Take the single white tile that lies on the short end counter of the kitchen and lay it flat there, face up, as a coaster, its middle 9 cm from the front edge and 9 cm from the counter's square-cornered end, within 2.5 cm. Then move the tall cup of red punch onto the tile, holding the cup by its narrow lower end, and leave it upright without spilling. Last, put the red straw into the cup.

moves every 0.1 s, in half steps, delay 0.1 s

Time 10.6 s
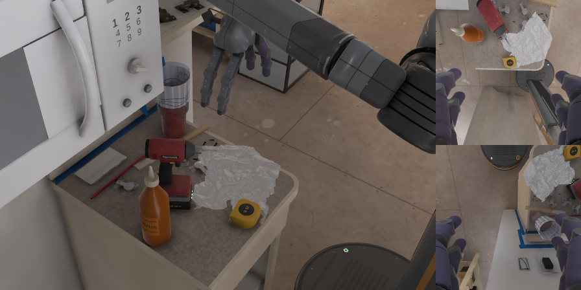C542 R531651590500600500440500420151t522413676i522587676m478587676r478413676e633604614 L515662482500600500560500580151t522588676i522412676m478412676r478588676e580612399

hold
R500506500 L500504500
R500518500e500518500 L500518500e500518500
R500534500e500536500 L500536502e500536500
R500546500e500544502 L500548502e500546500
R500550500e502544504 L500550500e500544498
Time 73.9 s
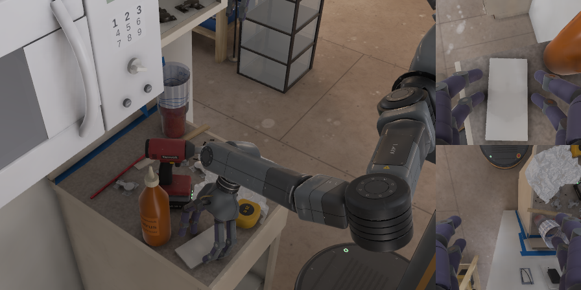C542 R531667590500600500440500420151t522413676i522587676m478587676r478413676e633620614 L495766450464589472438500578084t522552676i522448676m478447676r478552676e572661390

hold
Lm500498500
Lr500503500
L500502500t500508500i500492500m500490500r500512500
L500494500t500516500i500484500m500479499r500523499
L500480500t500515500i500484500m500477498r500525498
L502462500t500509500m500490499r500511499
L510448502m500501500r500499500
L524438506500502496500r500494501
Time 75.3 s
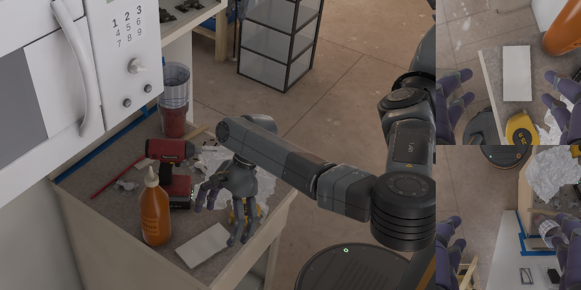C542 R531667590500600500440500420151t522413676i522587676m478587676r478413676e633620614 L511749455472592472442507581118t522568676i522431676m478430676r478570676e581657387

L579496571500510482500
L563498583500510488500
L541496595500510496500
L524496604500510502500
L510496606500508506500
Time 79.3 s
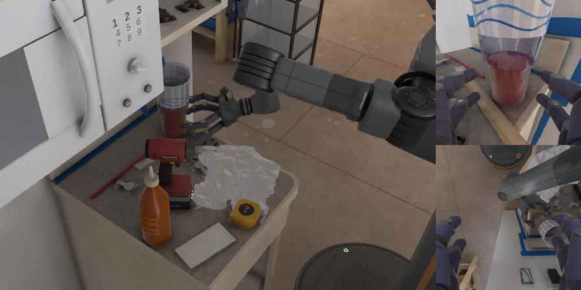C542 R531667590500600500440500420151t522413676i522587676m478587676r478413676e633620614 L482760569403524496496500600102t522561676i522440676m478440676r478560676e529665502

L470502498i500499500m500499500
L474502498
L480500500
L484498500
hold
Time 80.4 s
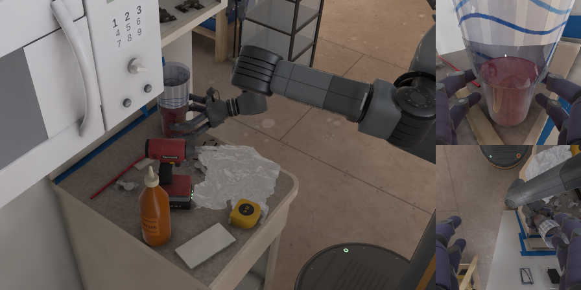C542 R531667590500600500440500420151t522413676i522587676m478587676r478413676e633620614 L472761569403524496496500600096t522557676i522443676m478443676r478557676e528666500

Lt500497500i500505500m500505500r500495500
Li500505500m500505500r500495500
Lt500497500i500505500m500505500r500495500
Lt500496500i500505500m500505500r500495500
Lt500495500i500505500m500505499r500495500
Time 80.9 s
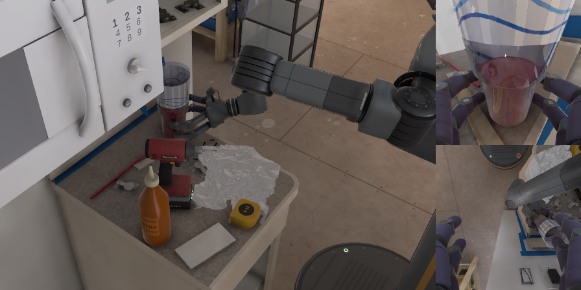C542 R531667590500600500440500420151t522413676i522587676m478587676r478413676e633620614 L472761569403524496496500600084t522552676i522450676m478451676r478550676e528666500

Lt500495500i500505499m500505497r500499500
Lt500495499i500505496m500500501
Lt500498500i500504500m500506500r500495500
Lt500494499i500509500m500512500r500488499
Lt500490499i500516500m500519497r500482498
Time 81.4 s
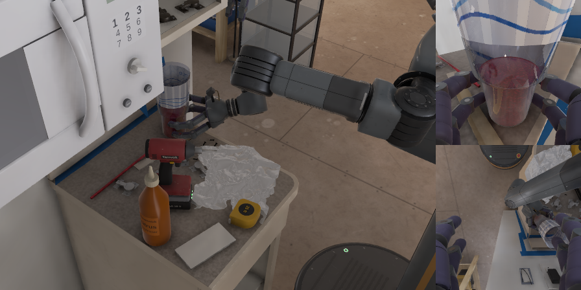C542 R531667590500600500440500420151t522413676i522587676m478587676r478413676e633620614 L472761569403524496496500600077t522549676i522453675m478453675r478548676e528666500

Lt500489499
hold
hold
R500498500 L500496500
R500490500e500490500 L500488500e500488500
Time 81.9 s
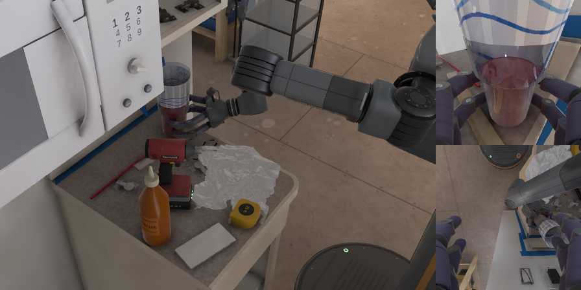C542 R531667590500600500440500420151t522413676i522587676m478587676r478413676e633620614 L473761569403524496496500600072t522547676i522455676m478456675r478547676e528666500

R500478500e500476500 L498476500e500474500
R502466498e500464502 L500462500e500464500
R504456498e500458500 L504452500e500456498
R504448498e500456498 L504444500e500448496
R502446500e500456496 L502444500e500448496
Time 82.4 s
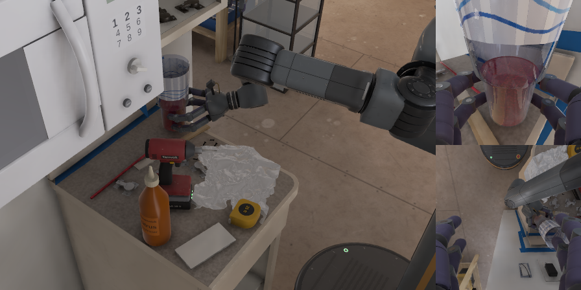C542 R531658590500600500440500420151t522413676i522587676m478587676r478413676e633613614 L472752569403524497496500600072t522547676i522456676m478456675r478546676e528659500

R502452500e500458498 L500452498e500454498
R500458500e500460500 L500458500e500458498
R500460500e500460500 L500458500e500458498
R502462500e500460502 L502458500e500460500
R504460498e500460502 L502458500e500458500
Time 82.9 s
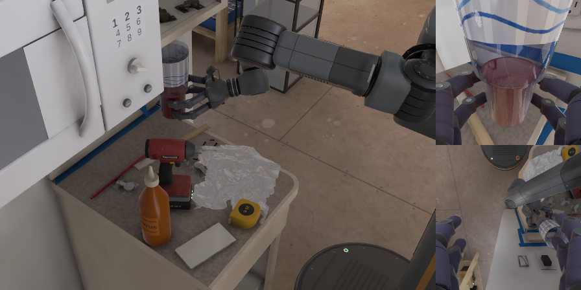C542 R531646590500600500440500420151t522413676i522587676m478587676r478413676e633602613 L472740569403524496496500600072t522547676i522456676m478456675r478546676e528646500

R502458498e500458500 L502456500e500456500
R502456500e500458500 L502454500e500456500
R502458500e500458500 L502456500e500456498
R502460500e500460500 L500458500e500458500
R502460498e500460500 L500458500e500460500
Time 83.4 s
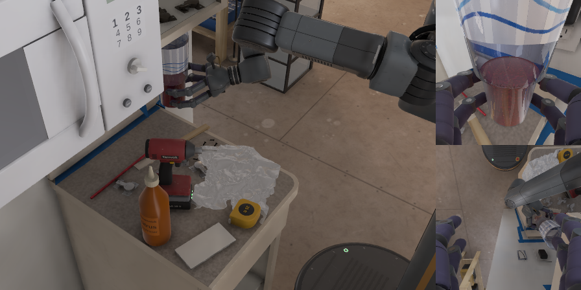C542 R531635590500600500440500420151t522413676i522587676m478587676r478413676e633590613 L472728569403524497496500600072t522547676i522456676m478456675r478546676e528635500

R502460498e500460500 L502458500e500458498
R502460500e500460500 L502458500e500460500
R502460500e500460500 L502460500e500460500
R502460500e500460500 L502460500e500460500
R502466500e500462502 L502464500e500462500
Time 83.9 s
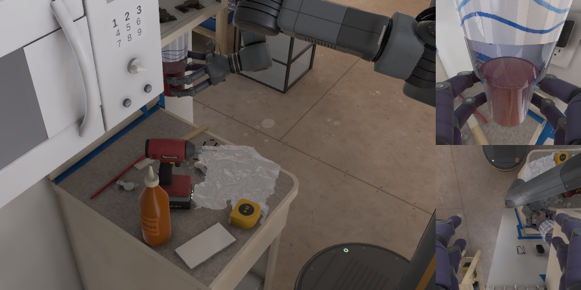C542 R531624590500600500440500420151t522413676i522587676m478587676r478413676e633579613 L472718569403524497496500600072t522547676i522456676m478456675r478546676e528624500

R502476500e500468504 L502472498e500470502
R502488500e500482504 Le500484502
L502496500
hold
L500494500
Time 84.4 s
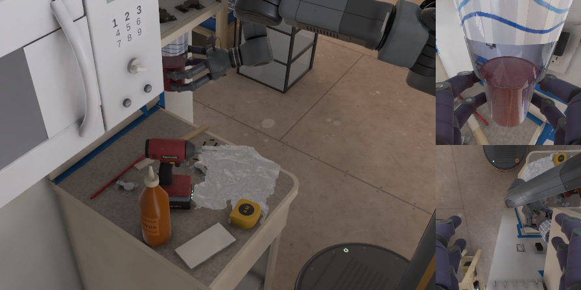C542 R531620590500600500440500420151t522413676i522587676m478587676r478413676e633573614 L473714569403524496496500600072t522547676i522456676m478456675r478546676e528618501

hold
hold
L508498500
R502498498 L518500500
L528504498500498500500
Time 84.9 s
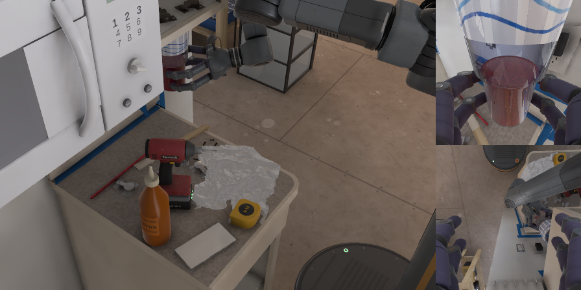C542 R531620590500600500440500420151t522413676i522587676m478587676r478413676e633573614 L473714569403524496496500600072t522547676i522456676m478456675r478546676e528618501

L534508493
R502498500 L538516483500494500500
L536524471500492500500
L533532459500488500500
L535538449500484500500
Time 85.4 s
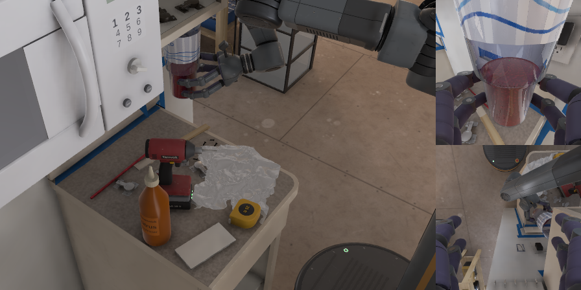C542 R531620590500600500440500420151t522413676i522587676m478587676r478413676e633573614 L482719564403524492492500600072t522547676i522456676m478456675r478546676e529621502

L541538443500480500500
L549534439500478502500
L557530437500476502500
L563528437500476500500
L563524437500476500500
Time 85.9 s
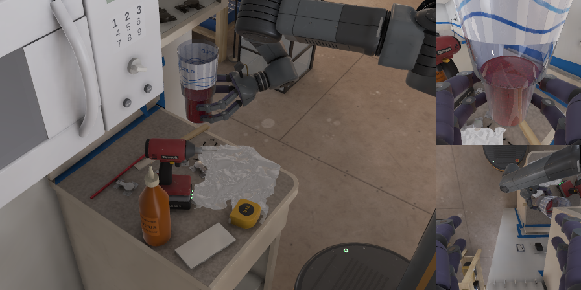C542 R531620590500600500440500420151t522413676i522587676m478587676r478413676e633573614 L495729548407524473472499596072t522547676i522456676m478456675r478546676e529630503

L561524437500476500500
L561522437500476500500
L561522437498476500500e506516510
L561520435498478500500e512498530
L561518435500478500500e512494530
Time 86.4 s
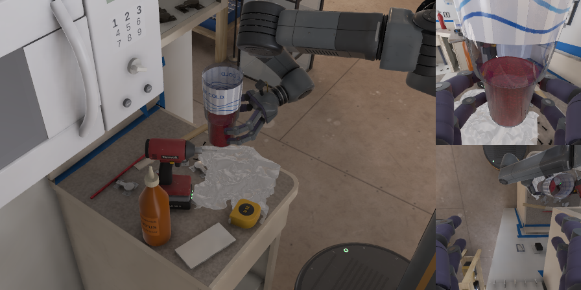C542 R531620590500600500440500420151t522413676i522587676m478587676r478413676e633573614 L512736529415524454452500588072t522547676i522456676m478456675r478546676e529639502

L559518433500476500500e508502518
L555518429500476500500e504508506
L549516423500478500500e500514494
L543516419500480500500e496512486
L537516415498480500500
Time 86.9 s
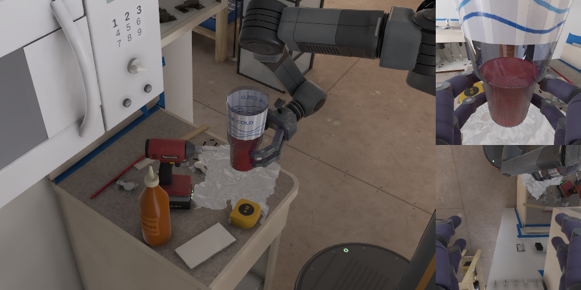C542 R531619590500600500440500420151t522413676i522587676m478587676r478413676e633573614 L527741510425524438436499577072t522547676i522456676m478456675r478546676e531640506

L529510414500482500500
L515506412500484500500
L499504410500488498500
L481500410
L465496417500498500500e481482436
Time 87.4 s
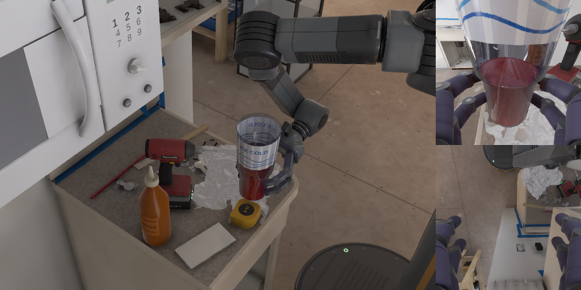C542 R531619590500600500440500420151t522413676i522587676m478587676r478413676e633573614 L531744485434525429427500568072t522547676i522456676m478456675r478546676e527642494

L451494423e481486414
L443496427498502500500e484492402
L437498433498506500500e490492400
L431500439500508500500e496490400
L433508445500510500500e503496410
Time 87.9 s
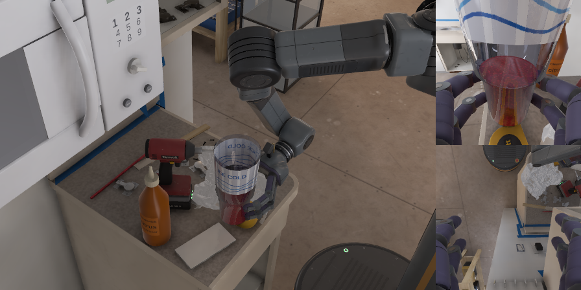C542 R531619590500600500440500420151t522413676i522587676m478587676r478413676e633573614 L516743465433524430428500569072t522547676i522456676m478456675r478546676e523638471

L437516453500510502500e505498428
L445524463500508502500e507508452
L454532473500506500500
L468536482500506500500
L480536492
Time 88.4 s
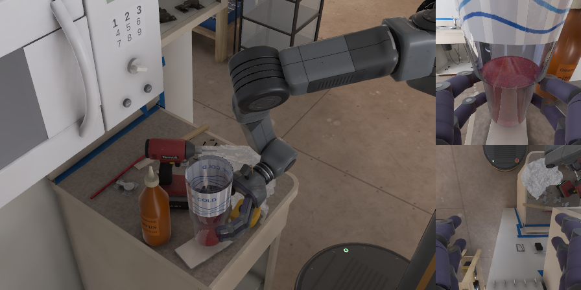C542 R531619590500600500440500420151t522413676i522587676m478587676r478413676e633573614 L500750454428524435433500574072t522547676i522456676m478456675r478546676e524639455

L492534496
L496528498
L500518500
L502510502
L502504502
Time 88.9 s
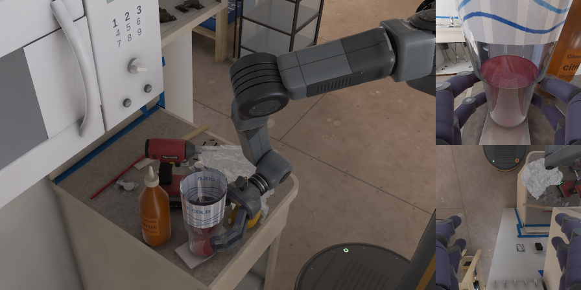C542 R531619590500600500440500420151t522413676i522587676m478587676r478413676e633573614 L498758453427524436434500575072t522547676i522456676m478456675r478546676e525645457

L502502500
L500502500
L500502500
hold
hold
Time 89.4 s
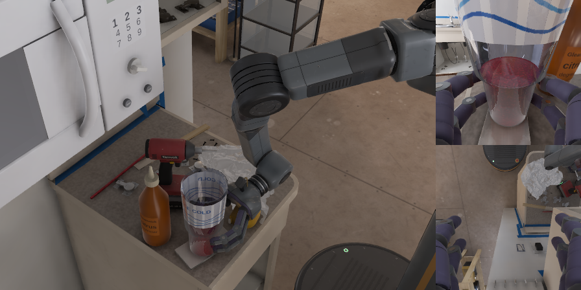C542 R531619590500600500440500420151t522413676i522587676m478587676r478413676e633573614 L498759453427523436434500575072t522547676i522456676m478456675r478546676e525646458

L500498500500500500500
hold
hold
hold
hold
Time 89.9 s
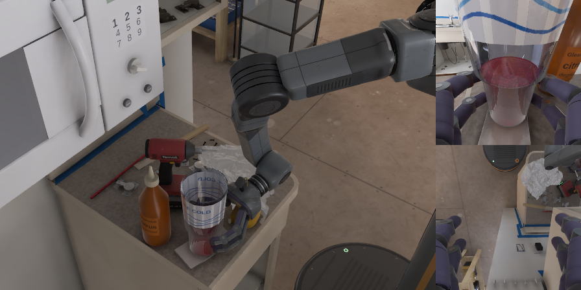C542 R531619590500600500440500420151t522413676i522587676m478587676r478413676e633573614 L498759453427523436434500575072t522547676i522456676m478456675r478546676e525646458

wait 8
Lt500496500i500507500m500508499r500492499
Lt499500500i500501500m500501500r500499500
Lt500501500i500499500m500498501r500502500
Lt500503500i500497500m500497501r500503500
Lt500503500i500497500m500497500r500503500
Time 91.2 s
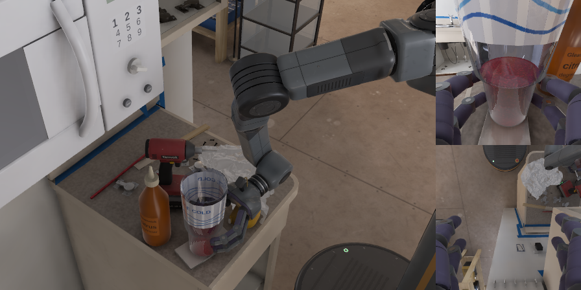C542 R531619590500600500440500420151t522413676i522587676m478587676r478413676e633573614 L498759453427523436434500575075t522548676i522454676m478454676r478548676e525646458

Lt500508500i500491500m500491500r500508500
Lt500515500i500484500m500484500r500515500
Lt500512500i500485500
Lm500491500
hold
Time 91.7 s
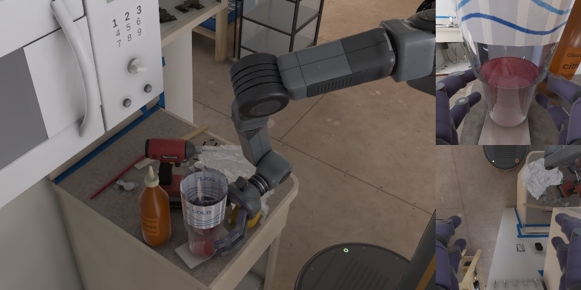C542 R531619590500600500440500420151t522413676i522587676m478587676r478413676e633573614 L498759453427523436434500575104t522563676i522439676m478440676r478561676e525646458

hold
hold
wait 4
L512498510t500489500i500508500m500507500r500492500
L526494522t500486500i500512500m500511500r500488500
L541488533i500512500m500511500r500488500
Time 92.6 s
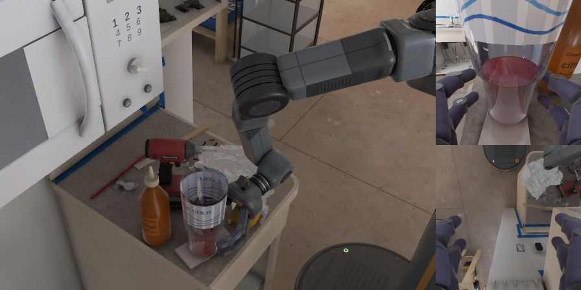C542 R531619590500600500440500420151t522413676i522587676m478587676r478413676e633573614 L499759453427523436434500575105t522562676i522437676m478438676r478563676e525646458

L549480543i500512500m500511500r500488500
L557472551500500500500i500512494m500512495r500488494
L561468557502500498500t500498500i500512489m500512490r500488489
L559470565506496494500t500492493i500513481m500512483r500487481
L553474575512492490500t500488487i500511485m500511484r500489485
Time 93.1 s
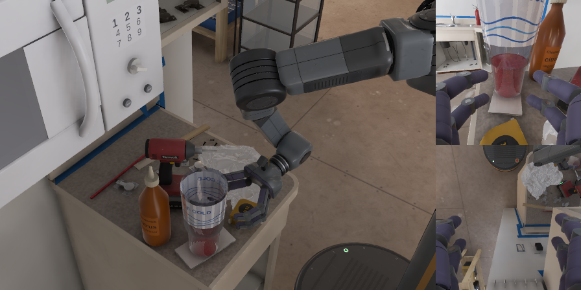C542 R531619590500600500440500420151t522413676i522587676m478587676r478413676e633573614 L514752467428526436434500575069t522549676i522460668m478460669r478540668e524646464

L545482585518490486500t500488484i500510491m500511489r500490491
L535488593524488482500t500488487i500510498m500510496r500490498
L529494594526484480500t500491492i500511500m500511499r500489500
L525496592526484480500t500493496i500505500m500505500r500495500
L523498590526484480500t500495499i500505500m500505500r500495500
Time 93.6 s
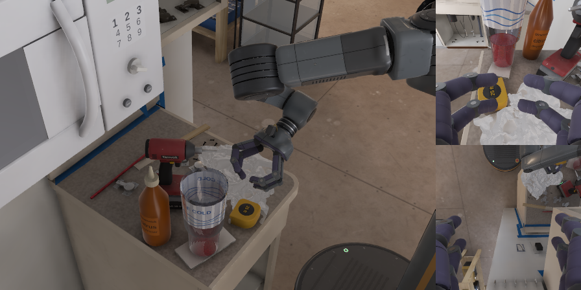C542 R531619590500600500440500420151t522413676i522587676m478587676r478413676e633573614 L526749491441549436425497566033t522530657i522477656m478476656r478523656e524644468

L523500590526482480500t500493500m500503500
L527500590524480478500t500495500
L531498592522480478500t500496500
L537494591520478480500t500500499i500502499m500502499r500498499
L541492591520476478500t500497498i500507497m500507497r500493497e504510530
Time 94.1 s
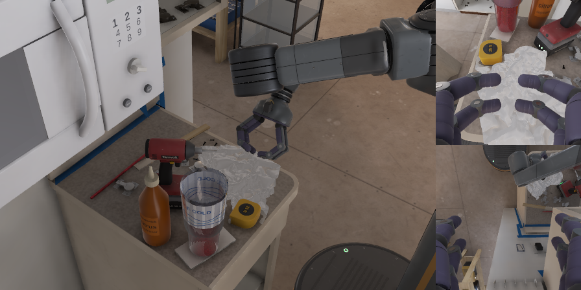C542 R531619590500600500440500420151t522413676i522587676m478587676r478413676e633573614 L535749516464571440414500552023t522522656i522480656m478480656r478520656e524646472

L535492583520478478500t500499499i500502499m500502499r500498499
L521496570522480478500t500496499i500505498m500505498r500495498
L495504550526486480500t500499501i500496501m500496502r500504501
L466510533532492482500
L448516519536496483500m500496502
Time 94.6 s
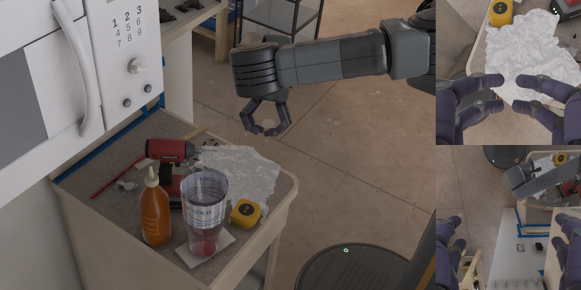C542 R531619591500600500440500420151t522413676i522587676m478587676r478413676e633573614 L540749536489587452408509538017t522519655i522483654m478483655r478517654e525648475

L438518513536498485500i500498501r500502501
L430520509536500487500
L424522509536502487500
L414524507536502489500
L406524505536502491500
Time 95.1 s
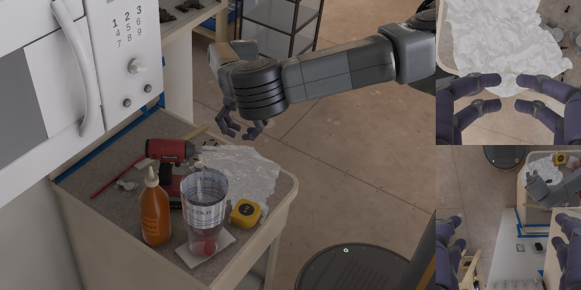C542 R531619590500600500440500420151t522413676i522587676m478587676r478413676e633573614 L523754541502598482409509540020t522520656i522480656m478481656r478520656e525647457

L398522504534504491500
L394520502530506494500
L392516502524508498500
L390512502516510502500
L392506502508510504500
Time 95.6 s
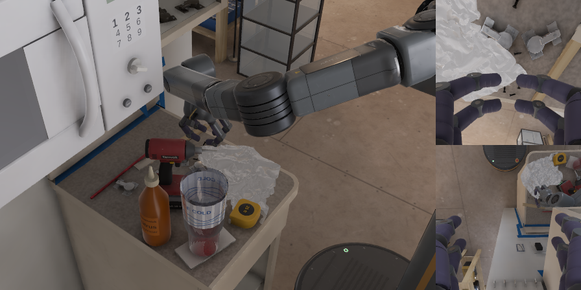C542 R531619590500600500440500420151t522413676i522587676m478587676r478413676e633573614 L496759544508599508412504547020t522520656i522480656m478481656r478520656e527650449

L394502504502512506500
L394500504496512510500e491502560
L398500504490512512500
L408502501488512510500
L420510501488510510500
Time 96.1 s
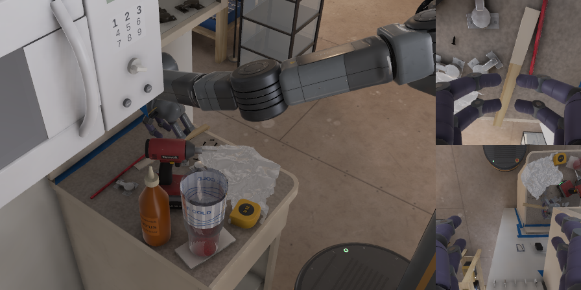C542 R531619590500600500440500420151t522413676i522587676m478587676r478413676e633573614 L467759545504600505417500556020t522520656i522480656m478481656r478520656e526652463

L436516503492506508500
L454520503
L476514500
hold
hold
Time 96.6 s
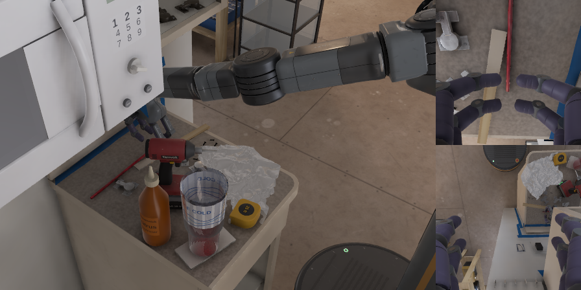C542 R531620591500600500440500420151t522413676i522587676m478587676r478413676e633573614 L455763546501600501420500560020t522520656i522480656m478481656r478520656e528656481

hold
hold
L500506500498502502500
L500512500
L502516500
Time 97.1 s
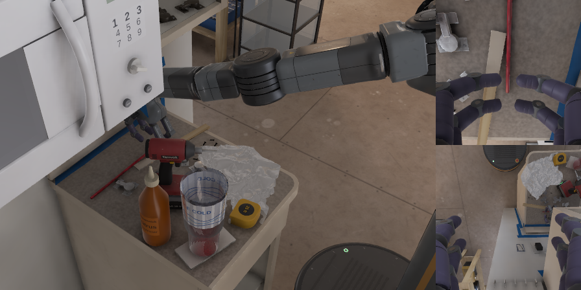C542 R531619590500600500440500420151t522413676i522587676m478587676r478413676e633573614 L455764545499600500420500560020t522520656i522480656m478481656r478520656e528656481

L502518498
L502520498
L502522500
L500522502
L500520500
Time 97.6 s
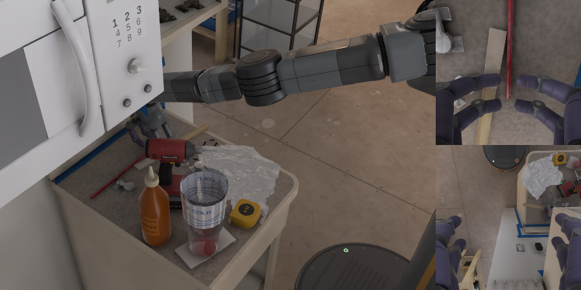C542 R531619590500600500440500420151t522413676i522587676m478587676r478413676e633573614 L455769545500600500420500560020t522520656i522480656m478481656r478520656e530659484

L502518500
L500518500
L500514500
L500510500
L498508500
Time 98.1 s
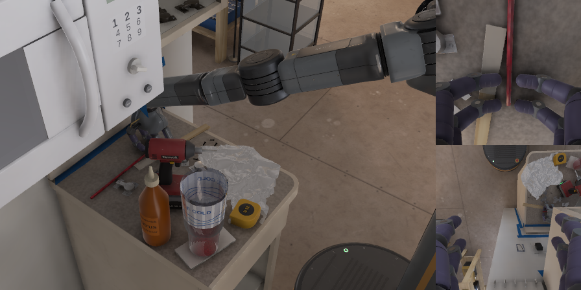C542 R531619590500600500440500420151t522413676i522587676m478587676r478413676e633573614 L455774545500600500420500560020t522520656i522481655m478481656r478520656e532662488

L500510500
L500510500
Li500499502
Lm500499502
hold
Lt500496500i500502502m500502502r500496500
Lt500495500i500503501m500504501r500495500
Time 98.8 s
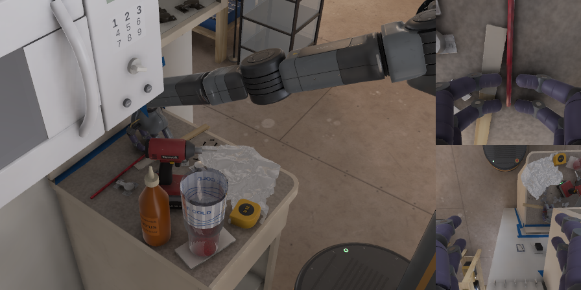C542 R531619590500600500440500420151t522413676i522587676m478587676r478413676e633573614 L455774545500600499420500560020t522520656i522481655m478481655r478520656e532662490

Li500504501m500504501
Lt500497500i500504501m500504500r500495500
Lt500497500i500503502m500504501r500495500
Lt500497500i500503502m500504501r500495500
Lt500497500i500502502m500504501r500495500
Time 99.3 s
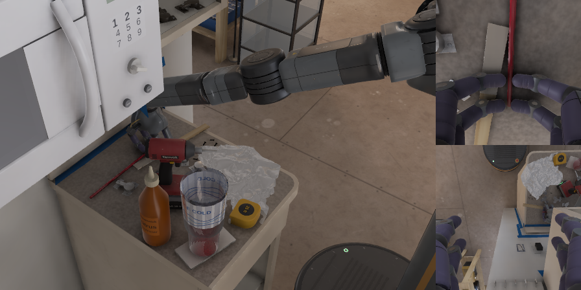C542 R531619590500600500440500420151t522413676i522587676m478587676r478413676e633573614 L455774545500600499420500560007t522514656i522487654m478487655r478513656e532662490

Lt500496500i500503502m500504501r500495500
Lt500496500i500503502m500499500r500501500
Lt500500499i500500501m500501499r500498498
Lt500499498i500502498m500504497r500495497
Lt500498498i500503498m500505497r500494497
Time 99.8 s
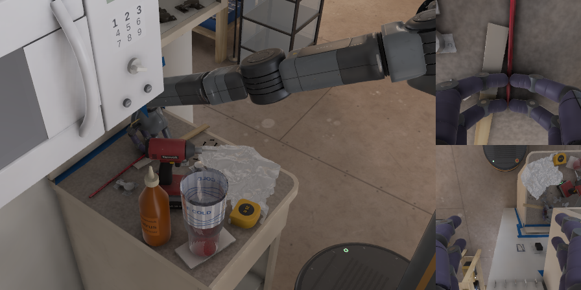C542 R531619590500600500440500420151t522413676i522587676m478587676r478413676e633573614 L455774545499600499420500560001t522510656i522490655m478489656r478510656e532662490

hold
Lm500505498
hold
hold
L500504498
L500500498
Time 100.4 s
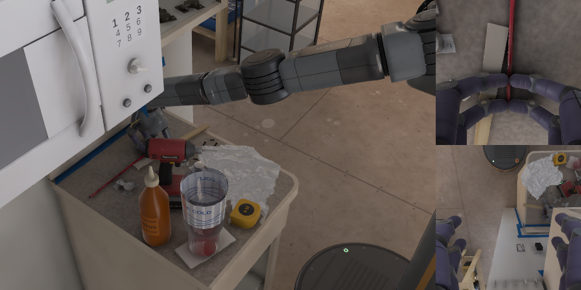C542 R531619590500600500440500420151t522413676i522587676m478587676r478413676e633573614 L455774545499600500420500560001t522510655i522490654m478490655r478510656e532662490

L500496498i500504499
L500488498
L500478500i500504498
L500470500
L502468500
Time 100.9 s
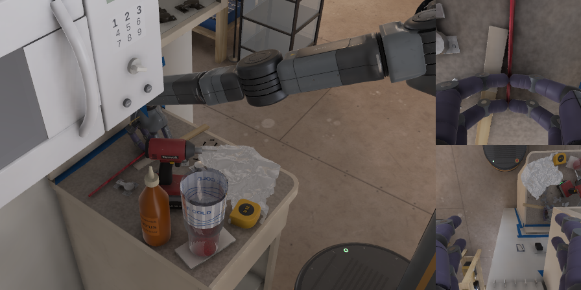C542 R531619590500600500440500420151t522413676i522587676m478587676r478413676e633573614 L455771545499600500420500560000t522510655i522491655m478490655r478510656e531660486

L500468498
L500478500
hold
hold
hold
L522494504504502500500
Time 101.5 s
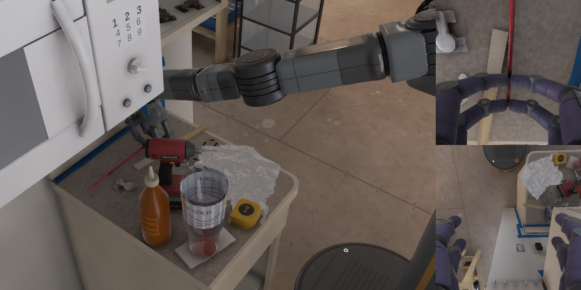C542 R531619590500600500440500420151t522413676i522587676m478587676r478413676e633573614 L455766545499600500420500560000t522510655i522491655m478490655r478510656e528657481

L544486505506504500500
L558482505510506502500
L570480507516508504500
L580478509520512506500
L588476509522514508500
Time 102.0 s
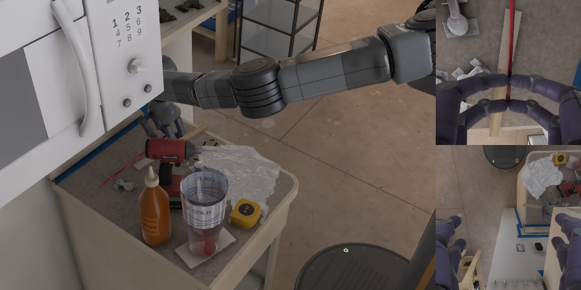C542 R531619590500600500440500420151t522413676i522587676m478587676r478413676e633573614 L467762547497600507423493563000t522510655i522491655m478490655r478510656e526653464

L594470509526516506500t500499499i500504497
L598464509528518506500
L596454505530518504500
L592448501532516502500
L582438497534514497500
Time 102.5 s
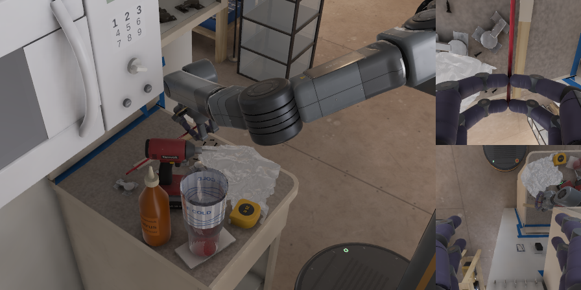C542 R531619590500600500440500420151t522413676i522587676m478587676r478413676e633573614 L492753550493595532434472570001t522511655i522491654m478490655r478510656e530647438

L574428493534514493500
L564420489532512490500
L554414485530510486500
L544410481530506482500
L536408477530504480500
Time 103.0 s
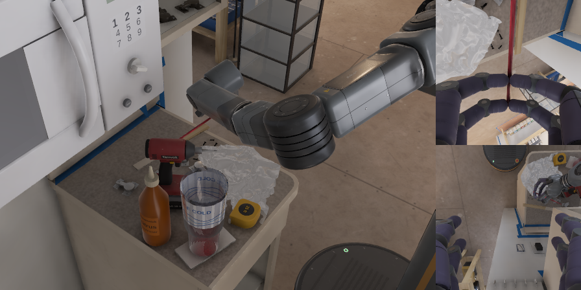C542 R531619590500600500440500420151t522413676i522587676m478587676r478413676e633573614 L512732548503581558440455566001t522511655i522491654m478490655r478510656e540640416

L530404476530504480500
L524404472528504478500
L520404468528502476500
L515404466528500476500
L513404464526498476500e547460461
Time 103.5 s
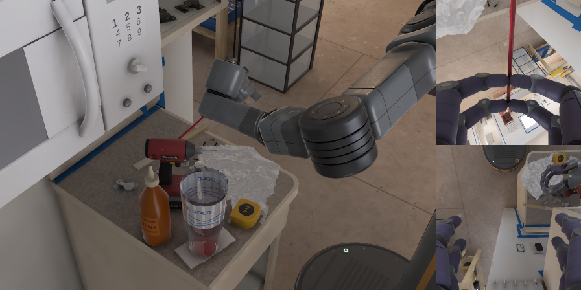C542 R531619590500600500440500420151t522413676i522587676m478587676r478413676e633573614 L521706542518562576432452556000t522511655i522491654m478490655r478510656e553628401

L511404460526498476500e551468463
L509406456526498476500
L509408452526496476500
L507412446526494476500
L503414442526494476500
